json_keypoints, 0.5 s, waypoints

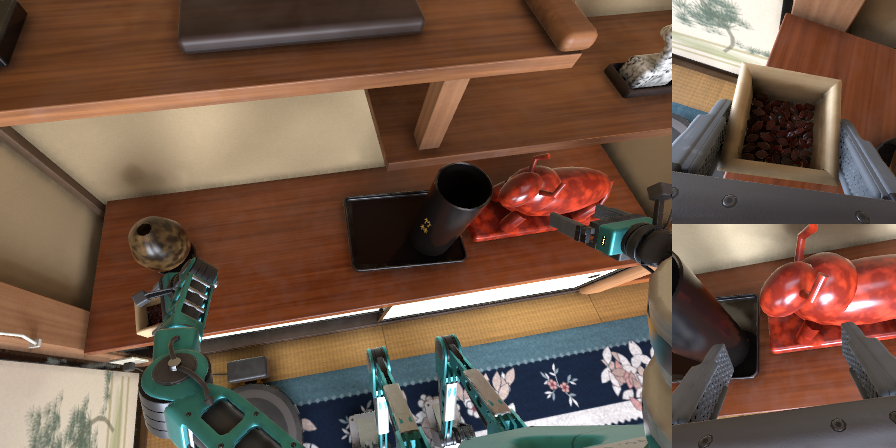R 434 -307 334, 73 2 -68, 3 -100 0, 94. L 435 631 107, -11 70 -71, 99 15 0, 86. Camera 197 253 944, 43 -9 -90, -16 -99 2
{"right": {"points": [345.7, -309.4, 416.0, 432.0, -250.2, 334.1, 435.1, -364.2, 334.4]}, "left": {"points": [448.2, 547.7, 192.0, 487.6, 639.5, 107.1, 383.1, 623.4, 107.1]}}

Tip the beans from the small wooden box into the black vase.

{"right": {"points": [345.8, -309.3, 415.7, 432.0, -250.1, 333.8, 435.1, -364.0, 334.1]}, "left": {"points": [445.0, 436.4, 241.5, 490.2, 523.0, 156.9, 394.2, 519.3, 156.3]}}
